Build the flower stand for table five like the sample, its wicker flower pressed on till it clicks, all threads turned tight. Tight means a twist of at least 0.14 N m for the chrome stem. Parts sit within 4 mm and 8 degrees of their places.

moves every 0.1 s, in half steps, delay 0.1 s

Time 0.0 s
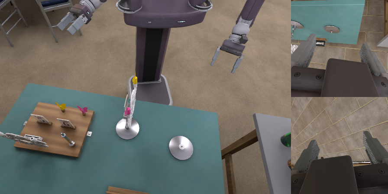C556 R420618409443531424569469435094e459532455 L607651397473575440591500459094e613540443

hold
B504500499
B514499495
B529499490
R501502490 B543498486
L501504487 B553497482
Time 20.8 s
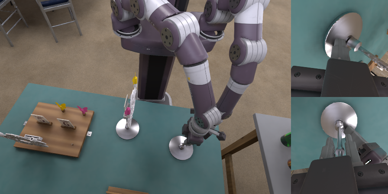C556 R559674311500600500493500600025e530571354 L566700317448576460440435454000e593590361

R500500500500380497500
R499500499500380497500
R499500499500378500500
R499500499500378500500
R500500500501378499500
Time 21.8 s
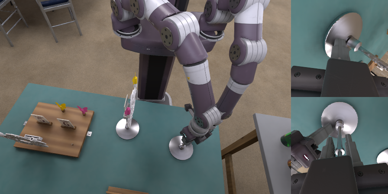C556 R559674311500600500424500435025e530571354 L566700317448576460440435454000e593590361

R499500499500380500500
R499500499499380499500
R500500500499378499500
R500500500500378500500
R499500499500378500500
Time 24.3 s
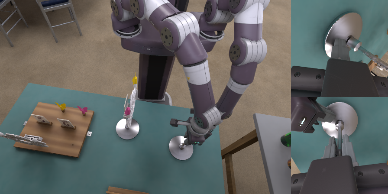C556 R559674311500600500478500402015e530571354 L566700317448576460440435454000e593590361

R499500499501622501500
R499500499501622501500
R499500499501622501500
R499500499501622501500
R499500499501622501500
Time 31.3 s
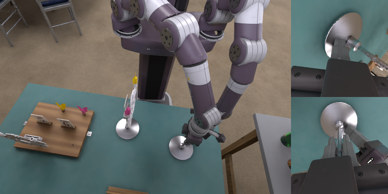C556 R559675311500600500522500598025e530572354 L566700317448576460440435454000e593590361

R500500500500388500500
R500500500500380500500
R500500500500378500500
R500500500501378499500
R500500500501378499500
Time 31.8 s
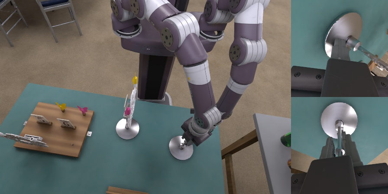C556 R559675311500600500425500567025e530572355 L566700317448576460440435454000e593590361

R499500499501378499500
R499500499500378500500
R499500499500380500500
R500500500500378500500
R500500500501378499500
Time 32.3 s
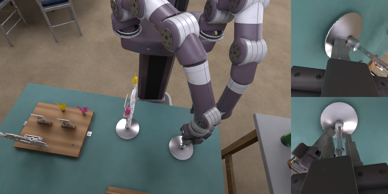C556 R559675311500600500407500464025e530572355 L566700317448576460440435454000e593590361

R500500500501378499500
R499500499500380500500
R499500499500380500500
R500500500500378500500
R500500500501378499500
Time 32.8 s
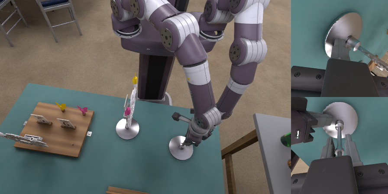C556 R559675311500600500479500402025e530572355 L566700317448576460440435454000e593590361

R500500500501378499500
R499500499499378499500
R499500499499378499500
R500500500500380500500
R499500499500380500500
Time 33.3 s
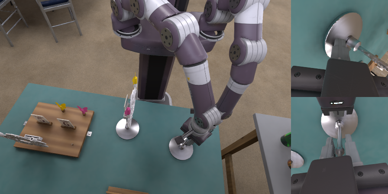C556 R559675311500600500584500446025e530572355 L566700317448576460440435454000e593590361

R499500499501378499500
R499500499501386499500
R500500500499428499500
R500500500499472499500
hold
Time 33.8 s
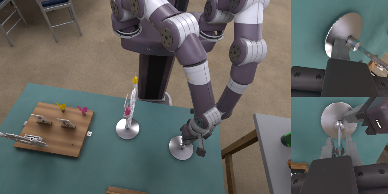C556 R559675311500600500598500519025e530572355 L566700317448576460440435454000e593590361

hold
hold
hold
R499500499501546501475
R499500499501590501500
R500500500500610500500
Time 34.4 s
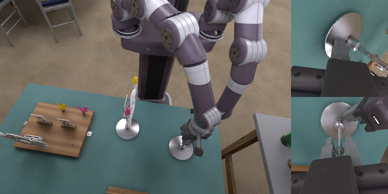C556 R559675311500600500599500488015e530572354 L566700317448576460440435454000e593590361

R499500501499612501500
R500500500500614503500
R500500500501612501500
R500500500500612500500
R500500500501614501500
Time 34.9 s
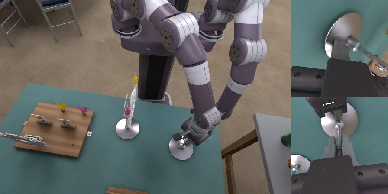C556 R559675311500600500551500414015e530572355 L566700317448576460440435454000e593590361

R500500500501614501500
R500500500500612503500
R500500500500612503500
R501500499500612500500
R501500499500612500500
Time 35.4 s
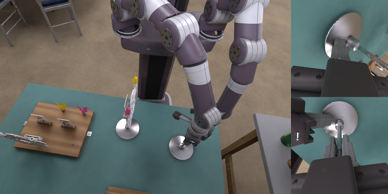C556 R559675311499600500445500417015e530572355 L566700317448576460440435454000e593590361

R501500499500614500500
R500500497500614500500
R500500497500612503500
R500500497500612503500
R500500497499612501500
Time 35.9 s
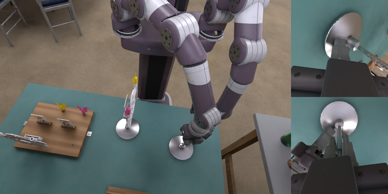C556 R559675312500600501400500504015e530572354 L566700317448576460440435454000e593590361

R500500497500614500500
R499500499500612500500
R499500499501612501500
R499500499500612503500
R499500499500612503500
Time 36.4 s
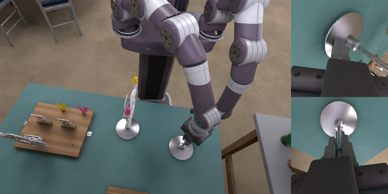C556 R559675311500600500451500587015e530572354 L566700317448576460440435454000e593590361

R499500499499614501500
R499500499500614500500
R499500499501610501500
R499500499501590501500
R497500500500566500500
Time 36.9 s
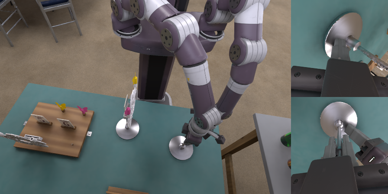C556 R559675311500600500543499590015e530572354 L566700317448576460440435454000e593590361

R497500500500536500500
R499500499500514500500
hold
hold
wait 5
R499500499500502500517
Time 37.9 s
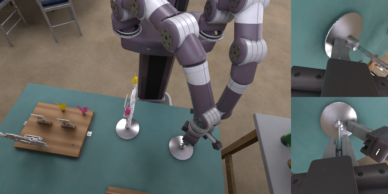C556 R559675311501600500556500583015e530572354 L566700317448576460440435454000e593590361

hold
hold
hold
R499492499
R499480499
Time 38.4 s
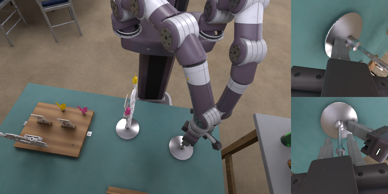C556 R559675311500600500557500582032e530572354 L566700317448576460440435454000e593590361

R499462499500498500500
R499448499500494500500
R494442495500490497500
R487442485498482493500
R468444470495474490513
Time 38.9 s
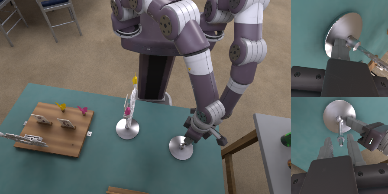C556 R558662310503600499550499586032e527562356 L566700317448576460440435454000e593591361

R443444452493468487500
R420452436490464488535
R403468431490462488500
R392484431487460490512
R385496433484460491500
